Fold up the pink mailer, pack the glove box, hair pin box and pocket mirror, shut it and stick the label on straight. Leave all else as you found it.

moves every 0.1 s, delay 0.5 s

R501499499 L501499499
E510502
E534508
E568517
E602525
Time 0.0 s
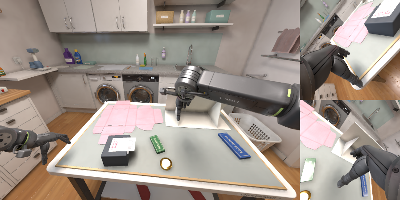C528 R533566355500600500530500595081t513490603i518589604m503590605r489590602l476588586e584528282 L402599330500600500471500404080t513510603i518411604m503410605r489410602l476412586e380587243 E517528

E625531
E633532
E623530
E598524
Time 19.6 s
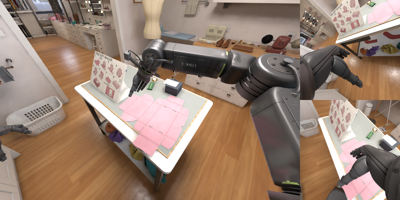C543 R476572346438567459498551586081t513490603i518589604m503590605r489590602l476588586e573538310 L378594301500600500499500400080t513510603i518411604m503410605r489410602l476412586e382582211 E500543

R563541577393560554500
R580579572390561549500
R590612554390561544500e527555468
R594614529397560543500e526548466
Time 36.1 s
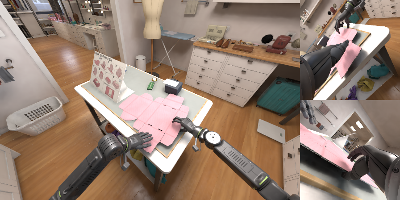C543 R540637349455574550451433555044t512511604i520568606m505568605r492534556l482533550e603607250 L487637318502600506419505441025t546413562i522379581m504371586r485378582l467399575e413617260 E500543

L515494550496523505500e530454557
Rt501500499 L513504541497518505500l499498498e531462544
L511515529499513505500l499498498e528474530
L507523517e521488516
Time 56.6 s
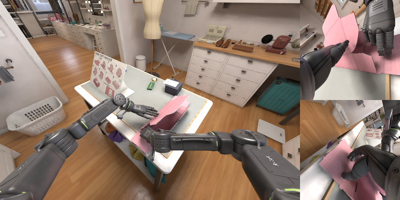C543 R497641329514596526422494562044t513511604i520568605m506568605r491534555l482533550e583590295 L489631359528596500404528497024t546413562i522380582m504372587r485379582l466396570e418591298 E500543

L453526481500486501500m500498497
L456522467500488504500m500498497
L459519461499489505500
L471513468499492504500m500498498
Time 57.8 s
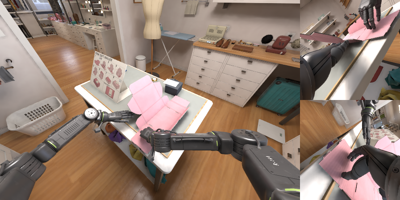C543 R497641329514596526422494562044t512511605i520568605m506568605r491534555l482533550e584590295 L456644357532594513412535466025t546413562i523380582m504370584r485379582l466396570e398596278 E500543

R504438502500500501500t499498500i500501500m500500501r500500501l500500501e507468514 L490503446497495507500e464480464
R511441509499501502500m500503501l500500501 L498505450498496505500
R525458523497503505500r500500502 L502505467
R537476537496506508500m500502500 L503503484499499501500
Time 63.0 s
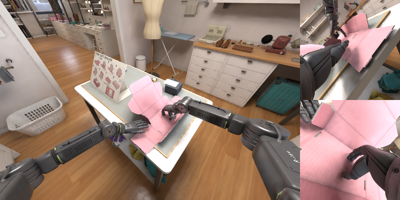C543 R528641369501600499437501578041t513513605i520566606m506566605r492534556l482533550e591579298 L481648341523597513416526453024t546413562i522379581m503372587r485379582l466396570e399600275 E500543

L523501442500474500500m499501501
L532501448500474500500
L537501453500473501500
Ri500503501m500503502 L543502456500473501500
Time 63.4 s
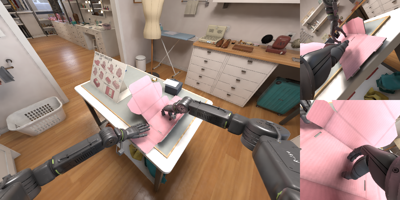C543 R528641369501600499437501578041t513513605i520567605m505566605r492534556l482533550e591579298 L482647329520597516425526439025t546413562i522379581m504370585r485379582l466396570e397607260 E500543

L547504460500474501500e581523440
L555507468500476501500e586515452
Ri500503500 L562510479500479501500e587508467
L560508498500484501500
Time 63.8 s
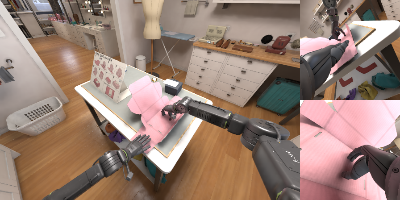C543 R528641369501600499437501578041t513513605i520567605m505567605r492534556l482533550e590579298 L489648311516597521445526421025t547413562i522379581m504371586r485379582l466396570e410620238 E500543

Ri500502500 L550505516500489501500
L528502524500494500500
Rm500502501 L507500525
L489499523500501500500
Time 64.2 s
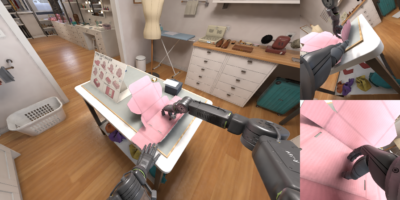C543 R528641370501600499437501578042t513513605i520567606m505567606r492534556l482533550e590579298 L504649299509597524469526408025t547413562i522379581m504371586r485379582l466396570e436626222 E500543

L480497524500504500500
Ri500501500 L477496526500507500500
L477494529500510499500r500501501e467504534
L480492530501511500500e462502543
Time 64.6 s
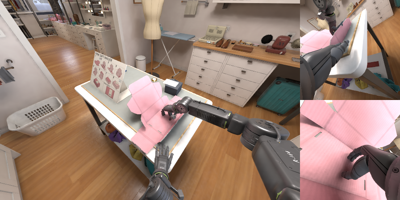C543 R528641370501600499437501577042t513513605i520567606m505567605r492534556l482533550e590579298 L518651302505597525481526405025t547413562i522379581m504371586r485379582l466396570e452627224 E500543

L483491530500512500500r499500501e463500545
L489491527500511500500r499499499e473498539
L492492521500509500500m498498497e482497528
Ri500501500 L481494506500512499500e471495510
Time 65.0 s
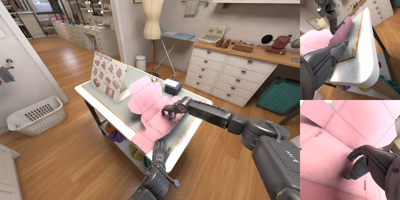C543 R528641370501600499437501578042t513513605i520567605m505567605r492534556l482533550e590579298 L513651310506597525477525406025t547413562i522379581m504371586r486379582l466396570e447628231 E500543

L465497489500515499500m499497497
L449499476500517499500m500498498
L440500471500515500500m500499498
L438503467501512499500m501500500
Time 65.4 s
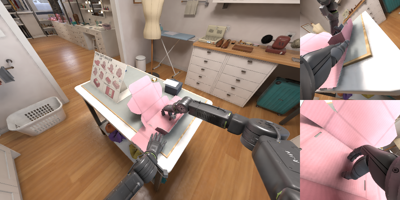C543 R528641370501600499437501578041t513513605i520566605m505566605r492534556l482533550e590579298 L509648319509597524465526410024t547413562i522379581m504373588r485379583l466396570e437628243 E500543

L439506464503508498500m501500501
L442510460505505497500
Ri500501501m500503502 L446512459506503496500m500501501
L461510468504502497500
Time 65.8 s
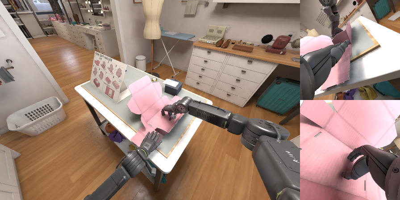C543 R528641369501600499437501577041t513513605i520566605m505566605r492534556l482533550e590579298 L498647316513596523452526416025t547413562i522379581m503371585r485379582l466396570e419623241 E500543

L478506480
hold
Lm500501500
hold
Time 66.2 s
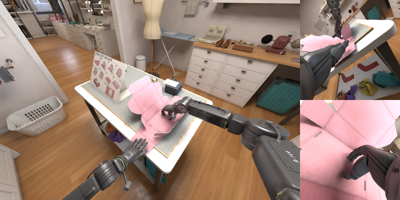C543 R528641369501600499437501578041t513513605i520566605m505566605r492534556l482533550e590579298 L479649305518595525445531422025t547413562i522379581m504370585r485379582l466396570e397610228 E500543

Ri500501500 L500500500m500497496
R501499498t500496500i500505500m500507501
R501483498m500508501
R501465499t500497500i500505500m500508501e507481503
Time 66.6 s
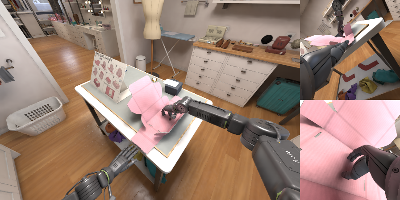C543 R528641370501600499437501578041t513513605i520566606m505566605r492534556l482533550e590579298 L471651299520594528445534424024t547413562i522379581m504374589r485379582l466396570e393604223 E500543

R500450499i500501500m500503500e509474504
R505449493500499500500i500499500m500498499
R517461485500495501500m500496499 Lm500501500
R528476476501492501500 Lm500497496
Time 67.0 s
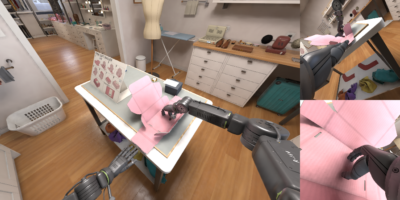C543 R528641369501600498437502578044t513511605i520568606m505567606r492534556l482533550e591578298 L471651299520594527445534424023t547413562i522379581m504374590r485379582l466396570e393604223 E500543

R538490470501489502500
R536498471501489502500
R525501480 Lm500497496
hold
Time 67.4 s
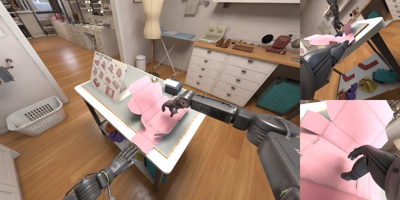C543 R529628368501600498437503577050t513509605i520570606m505572606r492534556l482533550e596571297 L471651299520594527445534424023t547413562i522379581m504374589r485379582l466396570e393604222 E500543

Lm500501500
Lm500497497
hold
hold
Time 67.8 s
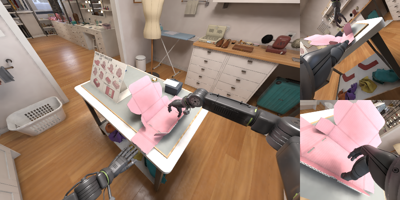C543 R539624360500600500429500570048t513509605i520570606m505570605r492534556l482533550e606569288 L471651299520594527445534424024t547413562i522379581m504374589r485379582l466396570e392604222 E500543

Lm500500499
Lm500500499
R501500499 Lm500500499
Lm500501500
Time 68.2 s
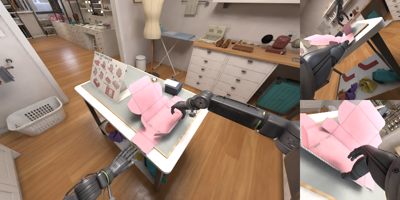C543 R541624358499600499427500569048t513509605i520570606m505570605r492534556l482533550e607569287 L471651299520594527445534424023t547413562i522379581m504374589r485379582l466396570e393604222 E500543

Lm500497496
hold
hold
Ri500501500
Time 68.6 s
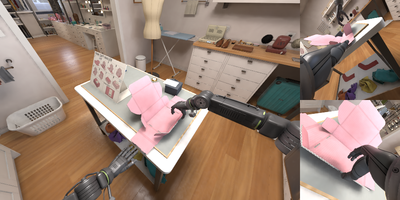C543 R541624358499600499427500569048t513509605i520570606m505570605r492534556l482533550e607569287 L471651299520594527445534424023t547413562i522379581m504374590r485379582l466396570e392604222 E500543

Rt500496500i500505500m500503500r500499502l500500501
Rt500489501i499511501m499509501r500498517l502496509
Rt500484499i498513499m499515500r498516540l500506530
Rt500485498i498511499m498516500r498544543l496532539
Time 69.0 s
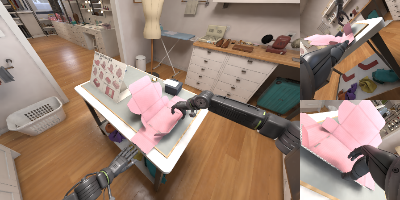C543 R542624358499600499427500569048t513509605i520570606m505570605r492534556l482533550e607569287 L471651299520594527445534424023t547413562i522379581m504374589r485379582l466396570e392604222 E500543

Ri499509498m499511499r498554527l493556524
Rr500540506l494544507
Rl498523495
Rr500507498l500509496
R500504498l500505498
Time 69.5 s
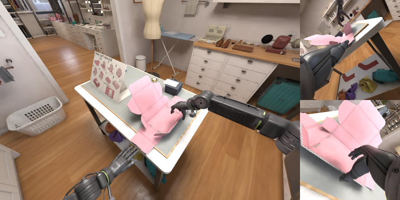C543 R542624358499600499427500569073t513496605i518582606m504582606r491539587l483532572e607569287 L471651299520594527445534424023t547413562i522379581m504374589r485379582l466396570e392604222 E500543

R500513498r500502500l500503498
R500523499
R500529499
R500531499l500499501
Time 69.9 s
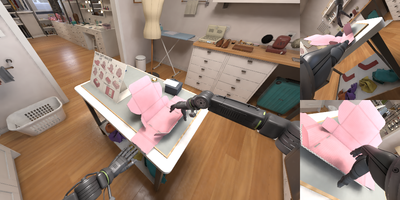C543 R542624358499600499427500569081t513489603i518589604m503590605r490588602l476583588e607569287 L471651299520594527445534424023t547413562i522379581m504374589r485379582l466396570e392604222 E500543

R499531499501500500500
R500531499l500499501
R499529499l500501500
R500523499
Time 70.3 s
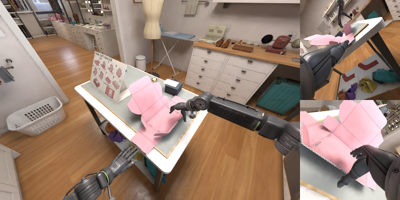C543 R542629358499600499427500569081t513489603i518589604m503590605r490590602l476587585e606572287 L471651299520594527445534424023t547413562i522379581m504374589r485379582l466396570e392604222 E500543

R500514499
hold
hold
R500506499
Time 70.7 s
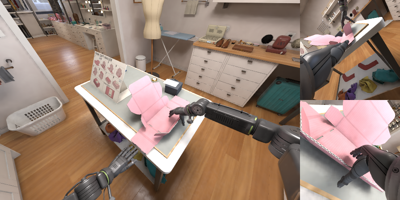C543 R542639358500600500427500569081t513489603i518589604m503590605r490590602l476587586e604576287 L471651299520594527445534424023t547413562i522379581m504374589r485379582l466396570e392604222 E500543

hold
Rm499499502
L500505500
L500511500
